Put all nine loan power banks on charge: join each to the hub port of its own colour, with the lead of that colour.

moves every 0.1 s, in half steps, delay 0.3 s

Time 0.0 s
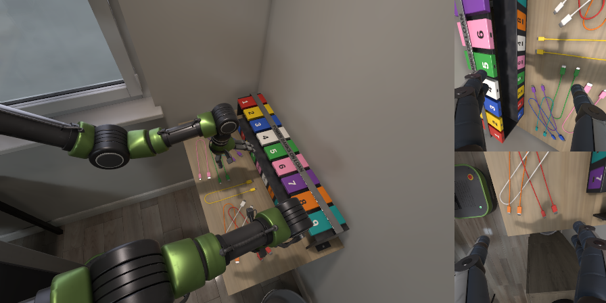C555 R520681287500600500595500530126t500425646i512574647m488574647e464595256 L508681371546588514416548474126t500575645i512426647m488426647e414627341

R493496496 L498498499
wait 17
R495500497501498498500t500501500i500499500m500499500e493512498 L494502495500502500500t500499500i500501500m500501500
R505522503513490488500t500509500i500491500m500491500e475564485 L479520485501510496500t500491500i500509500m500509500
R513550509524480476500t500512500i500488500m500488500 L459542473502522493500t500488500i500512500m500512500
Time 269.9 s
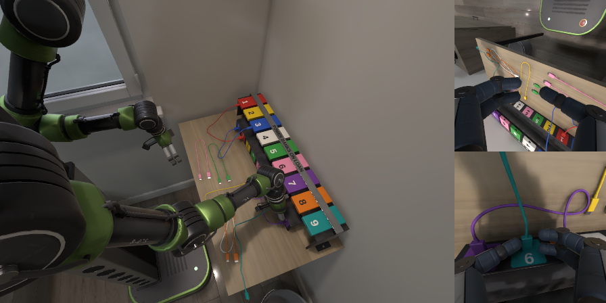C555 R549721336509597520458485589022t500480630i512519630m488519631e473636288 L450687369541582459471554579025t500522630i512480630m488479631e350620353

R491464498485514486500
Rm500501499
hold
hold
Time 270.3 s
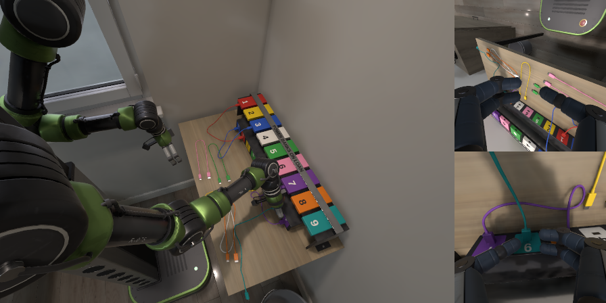C555 R548714336520598509465499594025t500478630i512520630m488520631e470637289 L450687369541582459471554579025t500522630i512480630m488479631e350620353

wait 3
R499498498m500500501
hold
hold
R493466496
R483434492501502502500
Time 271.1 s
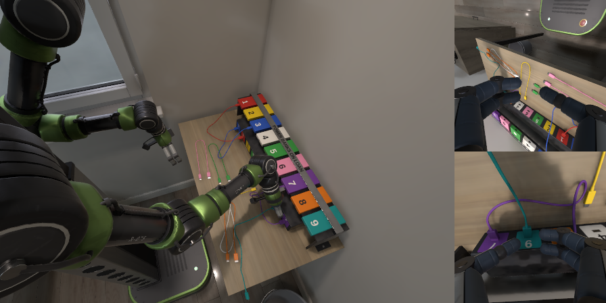C555 R548713335521597508466500594026t500478630i512520630m488521631e470637290 L450687369541582459471554579025t500522630i512480630m488479631e350620353

R476408488510516505500
R475402485520534513500
R470404476528548517500m500499500
R468410468534554515500
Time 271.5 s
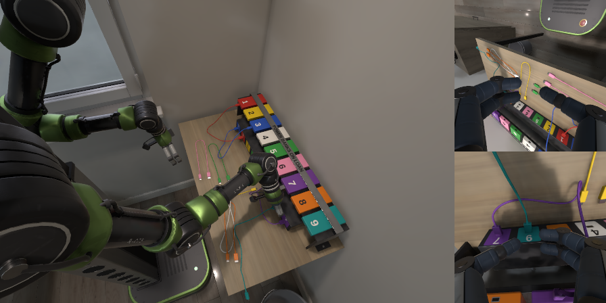C555 R546705335520598509468498595026t500478630i512520630m488521631e468638287 L450687369541582459471554579025t500522630i512480630m488479631e350620352

R461422453540552509500
R456434442546548499500
R451446431546548495500
R448458424544552495500
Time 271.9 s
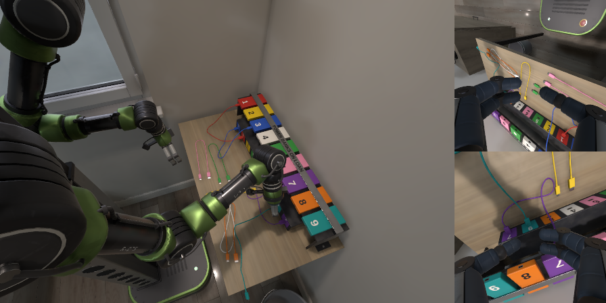C555 R540689330517596522499478597025t500478630i512521630m488520631e464640280 L450687369541582459471554579025t500522630i512480630m488479631e350620352

R447468420542554500500
R447474418538556503500
R448476417536558508500
R448478415532558509500
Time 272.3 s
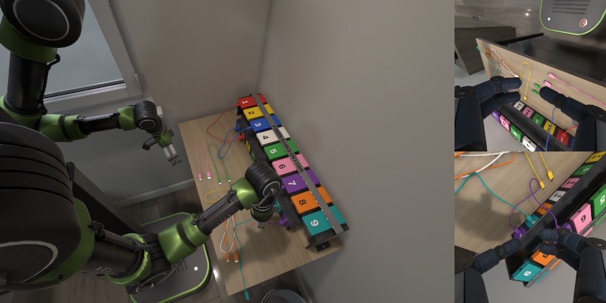C555 R532680317530586541526452584025t500478630i512521630m488520631e448643267 L450687369541582459471554579025t500522630i512480630m488479631e350620352

R448480415532558503500
R455482419531554493500
R503496439528546488500
R557514460521536487500
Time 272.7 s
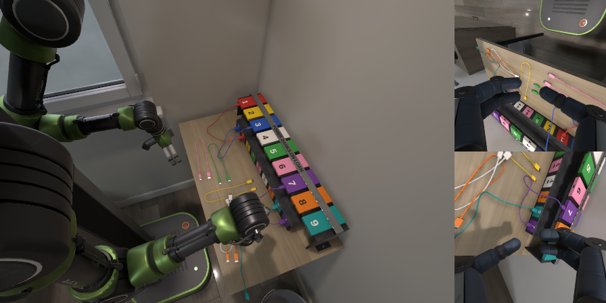C555 R523676303542579545554438557025t500478630i512521630m488520631e430641261 L450687369541582459471554579025t500522630i512480630m488479631e350620352

R600528471516530489500
R611534467514526490500
R603534459512524490500
R583530457510522491500
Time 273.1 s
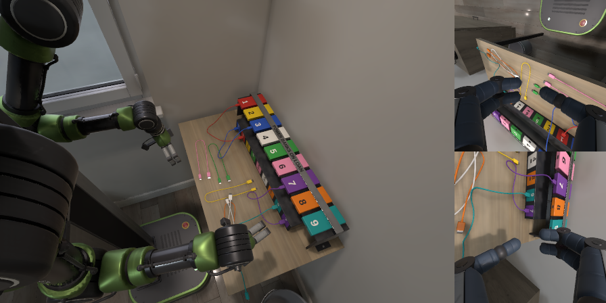C555 R529677294558568544560427533025t500478630i512521630m488520631e423639264 L449687369541581459471554579025t500522630i512480630m488479631e350620352

R551518466506516492500
hold
hold
hold
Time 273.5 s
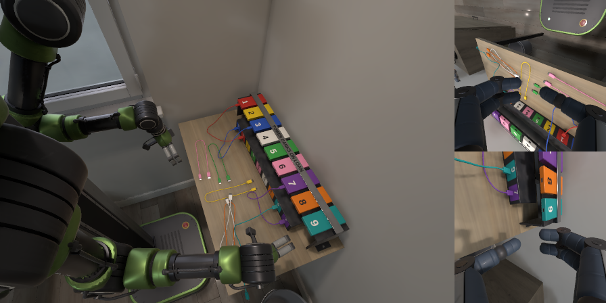C555 R545682287567562540560422520025t500478630i512521630m488520631e432641267 L450687369541582459471554579025t500522630i512480630m488479631e350620353

R499500502500500500500
B500501500
R500500500 B500509500
B500524499
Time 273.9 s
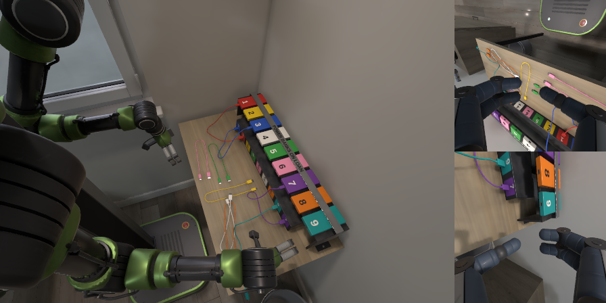C555 R546682286569561539559422519025t500478630i512521630m488520631e432641267 L450687369541582459471554579025t500522630i512480630m488479631e350620353

B501539499
B501547499
B501547499
B500539499
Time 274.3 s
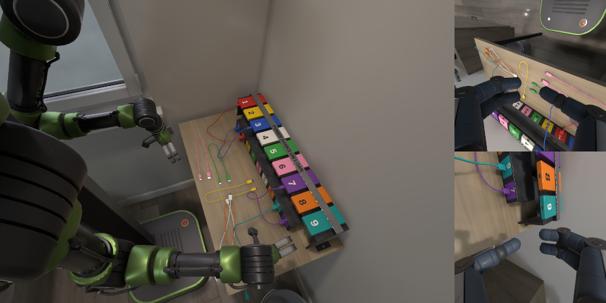C555 R543683292568561540560422518025t500478630i512521630m488520631e429641275 L447686375541582460471553580025t500522630i512480630m488479631e348620360

B500524500
hold
hold
hold
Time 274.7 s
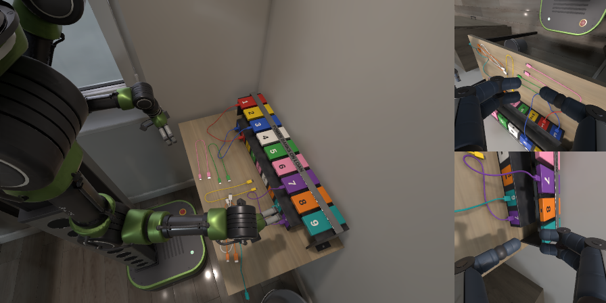C555 R536682312569562538559422519025t500478630i512521630m488520631e423641291 L440687395541581458472555579025t500522630i512480630m488479631e342620377

hold
hold
hold
hold
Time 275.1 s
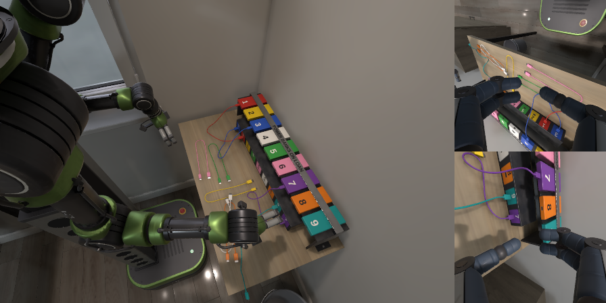C555 R538683308569561539560422518025t500478630i512521630m488520631e424641290 L442686391540582459472554580025t500522630i512480630m488479631e342620377

hold
hold
hold
hold
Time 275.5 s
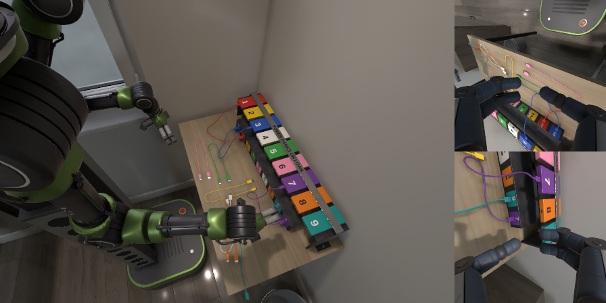C555 R537682310569561539559422519025t500478630i512521630m488520631e423641291 L441687393541581459471554579025t500522630i512480630m488479631e342620377

hold
R499502502 L499504502
R499514502e500514500 L499514502e500514500
R498532501e500532500 L500532500e500532500
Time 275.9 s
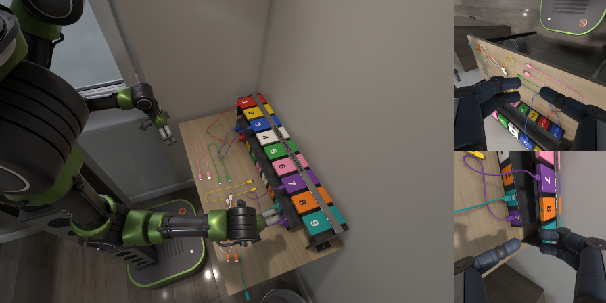C555 R537682309569561539559422519025t500478630i512521630m488520631e424641291 L441687392541582459471554579025t500522630i512480630m488479631e342620377

R499548498e500546500 L499548498e500548500
R499554498e500552500 L499554498e500552500
R500552500e500552500 L500552500e500552500
R500540500e500546500 L500540500e500546500
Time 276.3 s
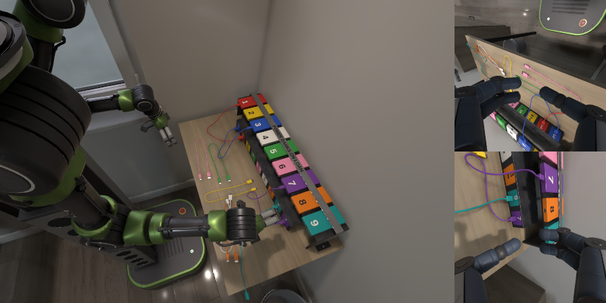C555 R537687310569561539559422519025t500478630i512521630m488520631e423646291 L441692393541582459471554579025t500522630i512480630m488479631e342624377

hold
hold
hold
hold
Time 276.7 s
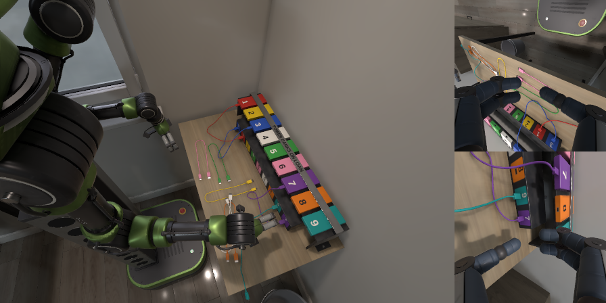C555 R537695309569561539559422519025t500478630i512521630m488520631e423654291 L441699392541582459471554579025t500522630i512480630m488479631e342632377

hold
R501502496
R506512471
R511522438
R508530408
R498534388
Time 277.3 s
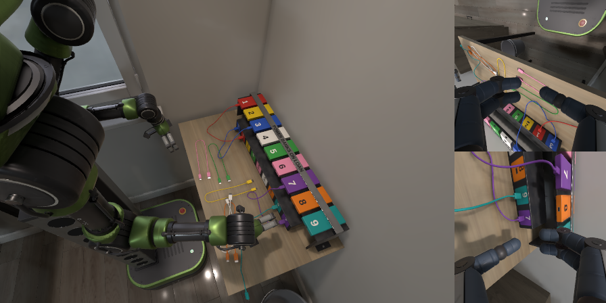C555 R537695309569561539559422519025t500478630i512521630m488520631e424654291 L441699392541582459471554579025t500522630i512480630m488479631e342632377

R480532381
R465528381
R459526381
R457526381
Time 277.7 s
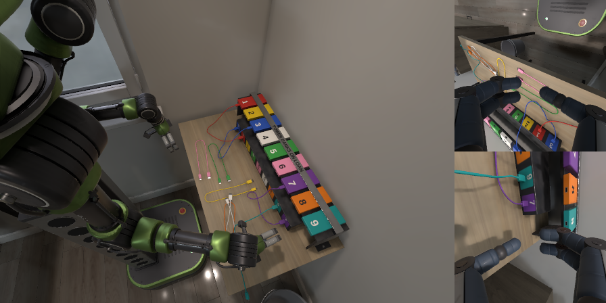C555 R538700293569561540559422518025t500478630i512521630m488520631e427654294 L441699392541582459471554579025t500522630i512480630m488479631e342632377

R446522389
R431520399
R411520418
R400526438
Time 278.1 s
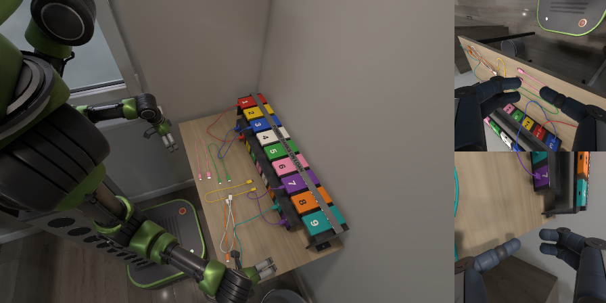C555 R531705272569561540559421518025t500478630i512521630m488520631e429654297 L441699392541582459471554579025t500522630i512480630m488479631e342632377

R414544455
R438562468
R467570480
R487564491
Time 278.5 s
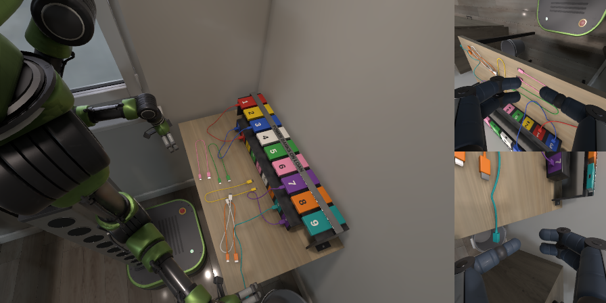C555 R516709257569561539559421518025t500478630i512521630m488520631e429654301 L441699392541582459471554579025t500522630i512480630m488479631e342632377

R497540497
hold
R500504500
hold
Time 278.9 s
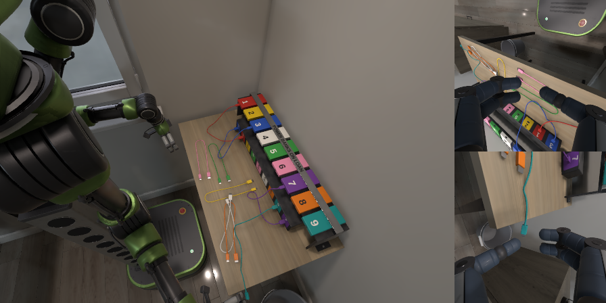C555 R510720254569561539559421518025t500478630i512521630m488520631e430654301 L441699392541582459471554579025t500522630i512480630m488479631e342632377

hold
hold
hold
hold
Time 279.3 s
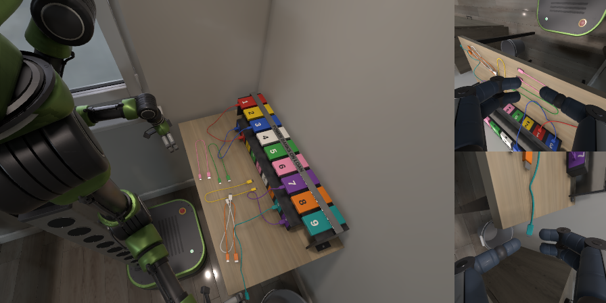C555 R510722254569561539559422519025t500478630i512521630m488520631e430654301 L441699392541582459471554579025t500522630i512480630m488479631e342632377

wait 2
R508506506504502499500
R518514511506504498500
R525520514508504498500
R527522513508504498500
R525522514510504497500
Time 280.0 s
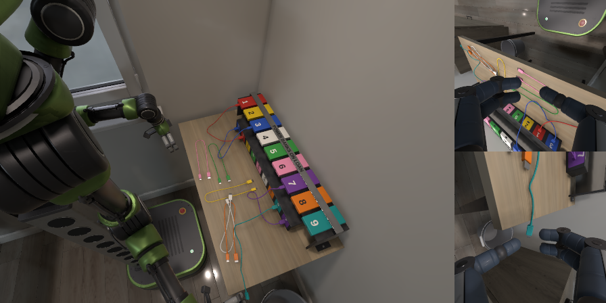C555 R512723255569560539559421517025t500478630i512521630m488520631e431654300 L441699392541582459471554579025t500522630i512480630m488479631e342632377

R522520512510504499500
R520516511
R515510510
R511510509
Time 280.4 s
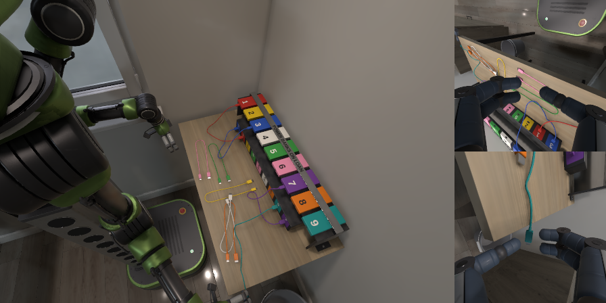C555 R516727257571557541559420511025t500478630i512521630m488520631e432654298 L441699392541582459471554579025t500522630i512480630m488479631e342632377

R509508508
R509508508
R509506508
R506504507
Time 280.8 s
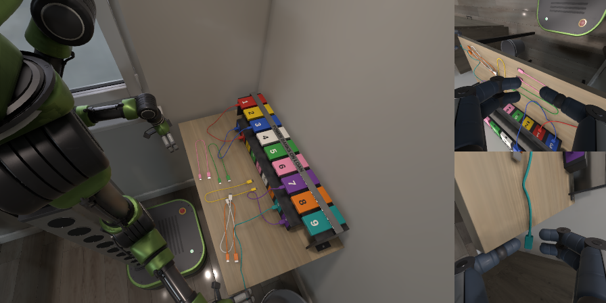C555 R519729259571557541559420510025t500478630i512521630m488520631e433655296 L441699392541582459471554579025t500522630i512480630m488479631e342632377

R503502503
hold
hold
hold
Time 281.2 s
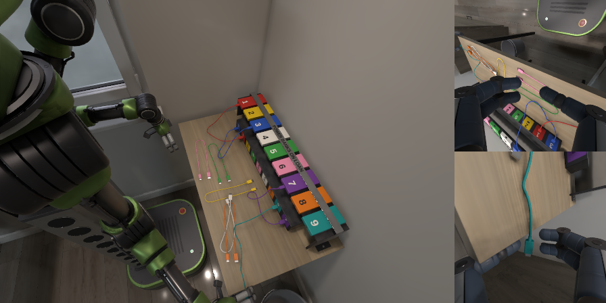C555 R520730260571557541559420510025t500478630i512521630m488520631e433655296 L441699392541582459471554579025t500522630i512480630m488479631e342632377

hold
R501500498t500504500i500496500m500495500
Rt500505500i500495500
Rt500505500m500495500
Rt500505500i500495500m500495500
Rt500505500i500495500m500495500
Rt500505500i500495500m500495500
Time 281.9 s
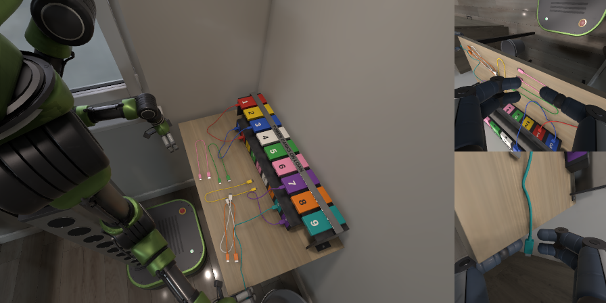C555 R520730259571557541559420510017t500482630i512517630m488516631e434655296 L441699392541582459471554579025t500522630i512480630m488479631e342632377

Rt500505500i500495500m500495500
Rt500500499i500495500m500499500
Rt500499499i500495500m500500499
Ri500494500
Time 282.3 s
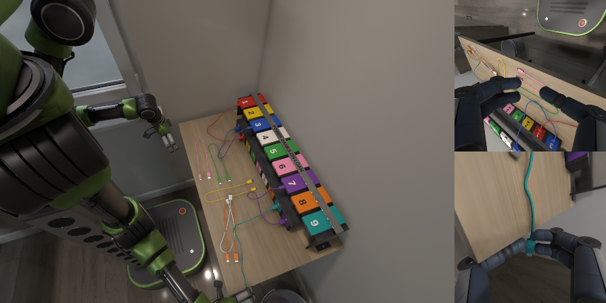C555 R520730259571557541559420510008t500487630i512512631m488512632e434655296 L441699392541582459471554579025t500522630i512480630m488479631e342632377

Ri500494499
Rt500501500i500498499m500498499
Rt500503499i500497498m500497499
Rt500505498i500496497m500496498
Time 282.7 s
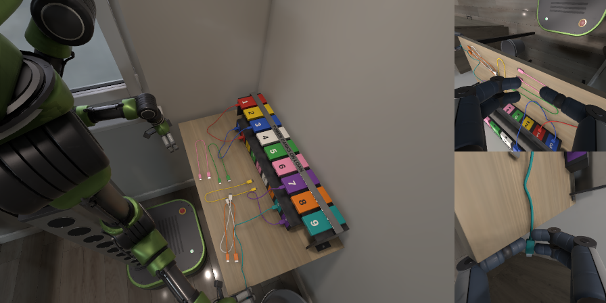C555 R520729259571557541559420510008t500486629i512509632m488512631e434655296 L441699392541582459471554579025t500522630i512480630m488479631e342632377

Rm500496498
hold
hold
R500494500
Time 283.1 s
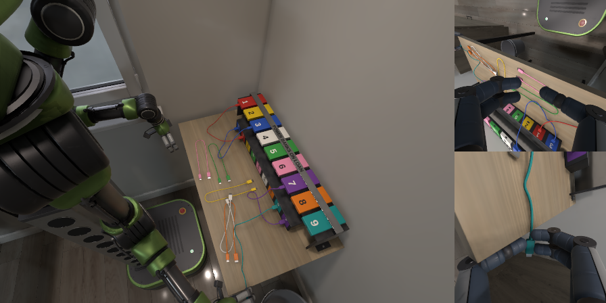C555 R520729259571557541559420509006t500487629i512509631m488511631e434655296 L441699392541582459471554579025t500522630i512480630m488479631e342632377

R500484500
R499474498
R499468498
R499460498
R501454502500498500500
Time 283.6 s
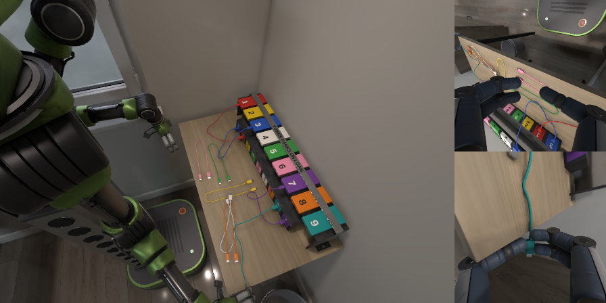C555 R520728259571557541559420510006t500487629i512509631m488511631e433655296 L441699392541582459471554579025t500522630i512480630m488479631e342632377

R506444507499490504500
R512434511497476509500
R517424516492458515500
R521418523487446520500
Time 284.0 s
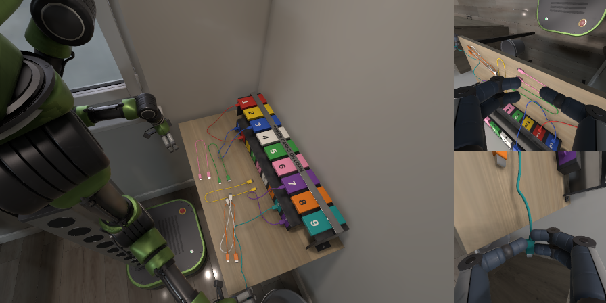C555 R520721259571557542559420510005t500487629i512509631m488511631e432655297 L441699392541582459471554579025t500522630i512480630m488479631e342632377

R526418530484438523500
R530420537482436522500
R531426543477436513500
R533430549470436503500
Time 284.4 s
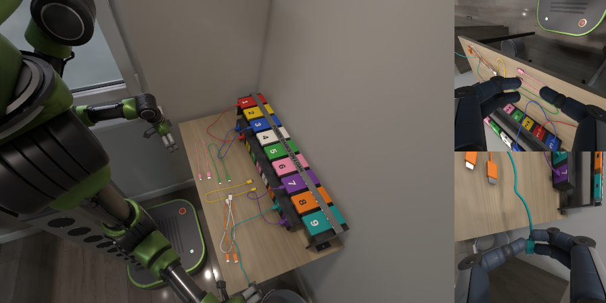C555 R523708263553566554561427530005t500487629i512509631m488511631e438655291 L441699392541582459471554579025t500522630i512480630m488479631e342632377

R532438553465438496500
R533444557465438494500
R536452560465438496500
R540460565468438499500
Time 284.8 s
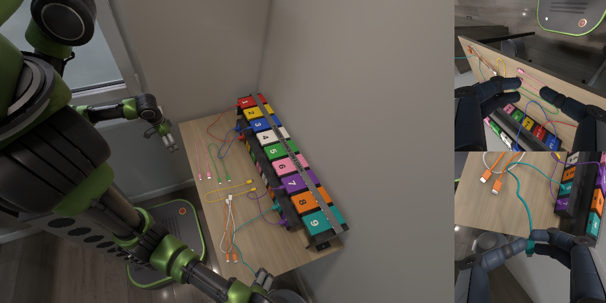C555 R528695270525578557548439563005t500487629i512509631m488511631e446655287 L442699392541582459471554579025t500522630i512480630m488479631e342632377

R548472569468438505500
R553484572470438511500
R559502574473440521500
R564516575472442525500
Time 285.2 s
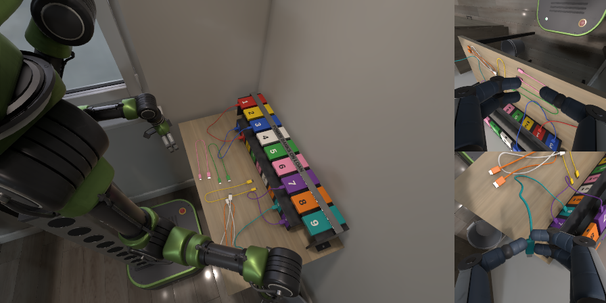C555 R534688281507589545518454587005t500487629i512509631m488511631e454654288 L441699392541582459471554579025t500522630i512480630m488479631e342632377

R565526571472442517500
R563530565471440502500
R562530555475440493500
R560528547478444488500
